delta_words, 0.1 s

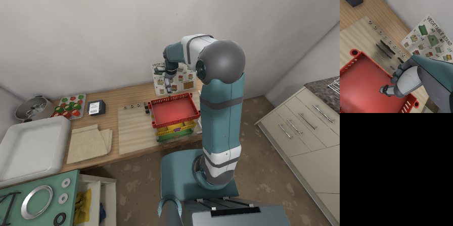R 1 550 498, 16 80 -57, -21 59 78, 15, tips 30 11 125, 20 40 115, 5 43 113. Base. Head -4 58. Camera 895, 0 84 54, 100 0 0

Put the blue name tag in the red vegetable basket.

R up 6 close 2t502499500i499496497m500498499 B500500500
